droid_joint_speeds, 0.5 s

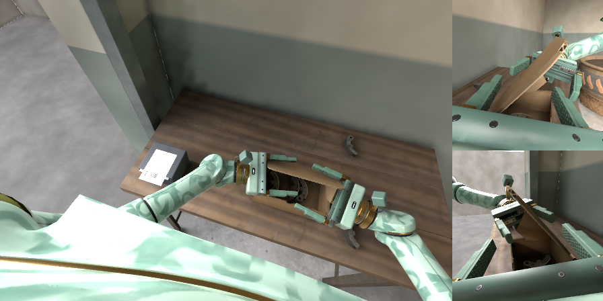R joints 7 31 -30 79 -68 70 -142, 376 -109 148, 20 98 -2, 96 -19 21, 110. L joints 10 9 -34 77 126 -54 76, 391 -62 151, 25 -97 -1, -94 -24 -23, 82. Torso joints 500. Base. Head 19 57. Camera 87 24 684, 51 17 -84, 32 -95 0

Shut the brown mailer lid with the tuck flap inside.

[0.05, 0.07, -0.10, -0.03, -0.07, 0.11, 0.03, 0.00, 0.04, 0.09, -0.09, 0.00, 0.00, -0.09, 0.16, 0.26, 0.000, 0.000, 0.000, 0.000, 0.00, 0.00]
